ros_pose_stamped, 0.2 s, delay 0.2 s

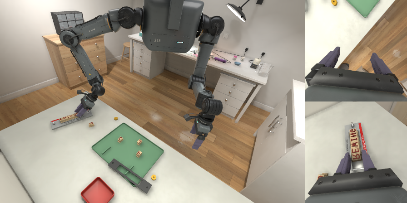R 218 -571 839, 41 -63 -66, -84 -54 -1, 36. L 520 125 977, 8 -12 -99, -98 19 -10, 94. Base. Camera 973 -172 1580, -77 10 -63, 5 99 10
right_pose: {position: {x: 0.2177, y: -0.5711, z: 0.8386}, orientation: {x: 0.796, y: -0.440, z: 0.366, w: 0.196}}
right_gripper: {position: 0.0363}
left_pose: {position: {x: 0.5198, y: 0.1246, z: 0.9770}, orientation: {x: 0.631, y: -0.773, z: 0.070, w: 0.008}}
left_gripper: {position: 0.0940}
base: {forward: 0.0000, left: 0.0000, turn_left: 0.000}

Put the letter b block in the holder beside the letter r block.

right_pose: {position: {x: 0.2205, y: -0.5682, z: 0.8560}, orientation: {x: 0.807, y: -0.421, z: 0.370, w: 0.187}}
right_gripper: {position: 0.0362}
